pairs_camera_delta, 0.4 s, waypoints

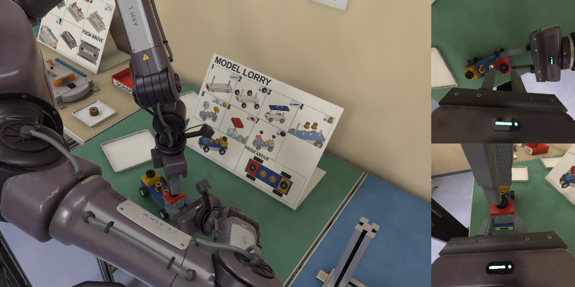R -99 156 955, -61 -13 78, 74 -42 52, 39. L -105 98 918, -4 74 67, 29 65 -70, 34. Base. Camera 807, 4 -74 -67

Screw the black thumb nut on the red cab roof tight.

R: position x=+2 y=+1 z=-4 rotation rx=+0.0 ry=-0.1 rz=+0.1 grip=+20 | L: position x=-18 y=-62 z=-34 rotation rx=+0.0 ry=-0.1 rz=+0.0 | base forward=+0 left=+0 turn_left=+0.0
